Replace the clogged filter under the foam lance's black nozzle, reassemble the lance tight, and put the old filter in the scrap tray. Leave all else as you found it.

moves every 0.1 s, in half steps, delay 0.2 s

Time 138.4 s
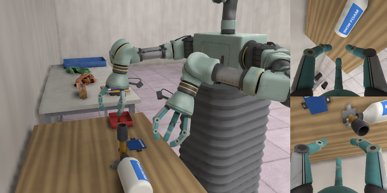C517 R464587503473595486466477409070t500458646i537521647m463522647e470547579 L515587427458587473515536592042t500529646i525486647m475486647e600542406

R459496593489484528500
R468496575491486522500
R479496547496492516500
R491498524498496508500
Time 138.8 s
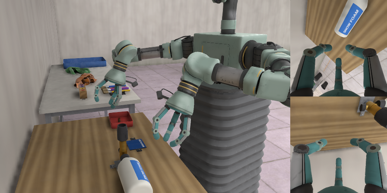C517 R456587519460588476480466408070t500458646i537521647m463522647e471550602 L515587427458587473515536592042t500529646i525486647m475486647e600542406

hold
hold
hold
hold
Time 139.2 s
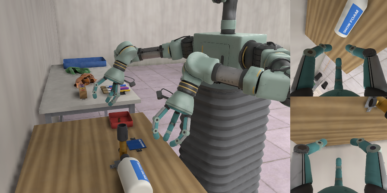C517 R454587522457586474483464408070t500458646i537521647m463522647e472551606 L515587427458587473515536592042t500529646i525486647m475486647e599543406

hold
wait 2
R502498498
hold
hold
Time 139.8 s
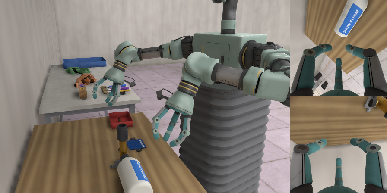C517 R454587522457587474483464408070t500458646i537521647m463522647e472551606 L515587427458587473515536592042t500529646i525486647m475486647e599542406

hold
hold
hold
R502496502
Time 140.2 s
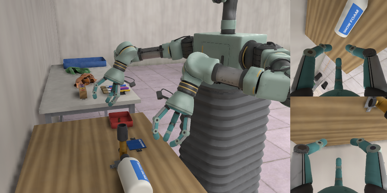C517 R454587522457587474483464408070t500458646i537521647m463522647e472551605 L515587427458587473515536592042t500529646i525486647m475486647e599542406

hold
hold
hold
hold
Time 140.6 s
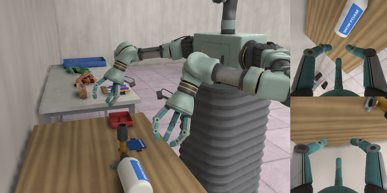C517 R454587522457587474483464408070t500458646i537521647m463522647e472551605 L515587427458587473515536592042t500529646i525486647m475486647e599542406

hold
hold
hold
hold
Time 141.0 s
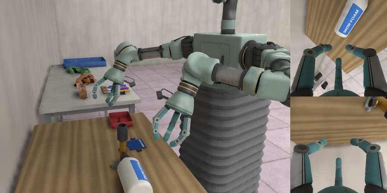C517 R454587522457587474483464408070t500458646i537521647m463522647e472551605 L515587427458587473515536592042t500529646i525486647m475486647e599542406

done
